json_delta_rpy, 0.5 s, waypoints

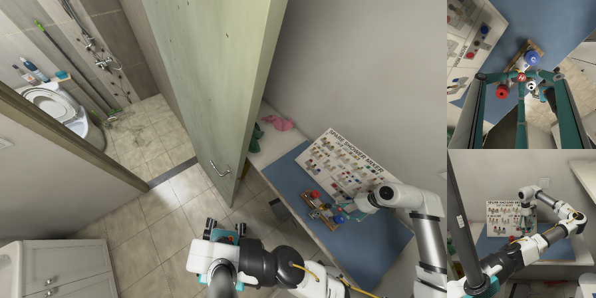R 302 -562 1021, 0 -1 -100, -78 62 0, 17, tips 0 -15 199, 12 7 199, -14 8 199. Base. Camera 92 -2 1827, 50 8 -86, 15 -99 -1

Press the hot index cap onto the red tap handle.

{"arm": {"position": {"x": 79.0, "y": 76.4, "z": -22.0}, "rotation": {"roll": 0.2, "pitch": -0.3, "yaw": 0.0}, "grip": 0.02, "thumb": {"thumb_x": 0.0, "thumb_y": 4.1, "thumb_z": -1.0}, "index": {"index_x": -6.2, "index_y": -3.0, "index_z": -2.0}, "middle": {"middle_x": 6.0, "middle_y": -2.2, "middle_z": -2.0}}}
